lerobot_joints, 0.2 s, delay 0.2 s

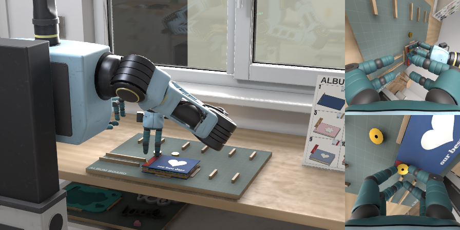R joints 41 38 -55 116 -120 103 39, 391 -119 858, -3 7 -100, -92 -40 0, 18, tips 18 -16 131, 19 18 131, -19 8 128, -19 -6 128. L joints 43 47 -58 112 -88 54 -45, 427 13 916, 3 -78 -62, -3 -62 78, 27, tips 19 22 109, 19 -22 109, -19 -22 109, -19 22 109. Torso joints 686. Base. Camera -1130 -885 1513, 87 40 -30, 41 -91 -1
{"right_j1.pos": 41.4, "right_j2.pos": 37.9, "right_j3.pos": -54.8, "right_j4.pos": 116.5, "right_j5.pos": -119.9, "right_j6.pos": 102.6, "right_j7.pos": 39.3, "right_grip.pos": 16, "right_thumb_x.pos": 18.1, "right_thumb_y.pos": -16.5, "right_thumb_z.pos": 131.0, "right_index_x.pos": 18.6, "right_index_y.pos": 18.1, "right_index_z.pos": 131.1, "right_middle_x.pos": -18.6, "right_middle_y.pos": 7.9, "right_middle_z.pos": 128.3, "right_ring_x.pos": -18.6, "right_ring_y.pos": -6.2, "right_ring_z.pos": 128.2, "left_j1.pos": 43.4, "left_j2.pos": 46.7, "left_j3.pos": -57.9, "left_j4.pos": 112.0, "left_j5.pos": -88.2, "left_j6.pos": 54.0, "left_j7.pos": -45.1, "left_grip.pos": 25, "left_thumb_x.pos": 18.5, "left_thumb_y.pos": 21.9, "left_thumb_z.pos": 109.2, "left_index_x.pos": 18.6, "left_index_y.pos": -21.7, "left_index_z.pos": 109.3, "left_middle_x.pos": -18.6, "left_middle_y.pos": -21.6, "left_middle_z.pos": 108.8, "left_ring_x.pos": -18.6, "left_ring_y.pos": 21.7, "left_ring_z.pos": 108.9, "t1.pos": 685.7, "forward.pos": 0.0, "left.pos": 0.0, "turn_left.pos": 0.0}

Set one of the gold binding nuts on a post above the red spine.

{"right_j1.pos": 37.6, "right_j2.pos": 35.6, "right_j3.pos": -50.3, "right_j4.pos": 116.3, "right_j5.pos": -126.8, "right_j6.pos": 103.7, "right_j7.pos": 95.1, "right_grip.pos": 4, "right_thumb_x.pos": 19.1, "right_thumb_y.pos": -13.4, "right_thumb_z.pos": 130.0, "right_index_x.pos": 17.6, "right_index_y.pos": 13.3, "right_index_z.pos": 130.2, "right_middle_x.pos": -18.6, "right_middle_y.pos": 12.4, "right_middle_z.pos": 129.8, "right_ring_x.pos": -18.6, "right_ring_y.pos": -11.0, "right_ring_z.pos": 129.4, "left_j1.pos": 43.3, "left_j2.pos": 46.7, "left_j3.pos": -57.9, "left_j4.pos": 112.0, "left_j5.pos": -88.2, "left_j6.pos": 54.0, "left_j7.pos": -45.1, "left_grip.pos": 25, "left_thumb_x.pos": 18.5, "left_thumb_y.pos": 21.9, "left_thumb_z.pos": 109.2, "left_index_x.pos": 18.6, "left_index_y.pos": -21.8, "left_index_z.pos": 109.2, "left_middle_x.pos": -18.6, "left_middle_y.pos": -21.6, "left_middle_z.pos": 108.7, "left_ring_x.pos": -18.6, "left_ring_y.pos": 21.6, "left_ring_z.pos": 108.6, "t1.pos": 685.7, "forward.pos": 0.0, "left.pos": -0.1, "turn_left.pos": 0.0}
